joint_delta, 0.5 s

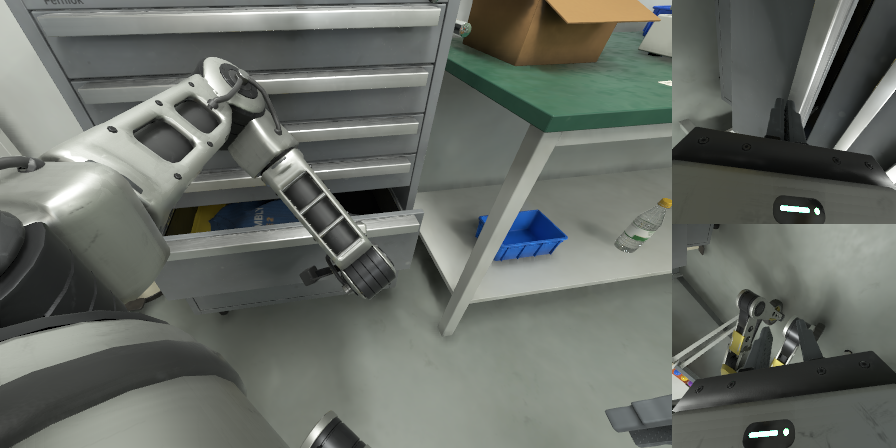R joints 89 48 -107 95 125 -70 7, 391 -147 224, -34 47 -81, 36 -73 -57, 35. L joints 92 38 -137 115 -148 93 56, 446 317 172, 53 63 -57, 37 43 82, 3. Torso joints 103. Base. Head 40 42. Camera 104 54 617, 57 48 -67, 64 -77 0

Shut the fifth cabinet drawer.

R498499499499499501499500 L479536508415439457447504 T501 B500500500
